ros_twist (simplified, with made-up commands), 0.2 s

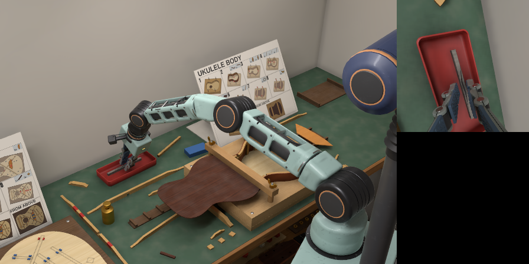R 802 -186 -21, 38 -14 -91, 85 -32 41, 17. Base. Camera -154 1111 1216, 38 -73 -57, -88 -47 1

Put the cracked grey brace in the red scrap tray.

twist: {linear: {x: 0.000, y: 0.000, z: 0.035}, angular: {x: 0.00, y: 0.00, z: 0.00}}
gripper: {position: 0.017}
cmd_vel: {linear: {x: 0.000, y: 0.000}, angular: {z: 0.00}}
